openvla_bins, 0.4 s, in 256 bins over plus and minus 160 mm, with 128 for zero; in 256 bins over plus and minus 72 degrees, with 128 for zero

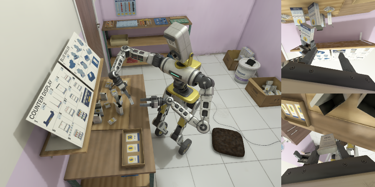R -100 20 1326, 54 79 29, -23 -19 95, 51. L 7 67 1225, -100 4 8, -5 42 -90, 72. Base. Camera 1104, -4 -72 -69

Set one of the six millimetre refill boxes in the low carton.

135 138 87 138 151 130 114 92 125 162 119 122 138 167 128 128 128
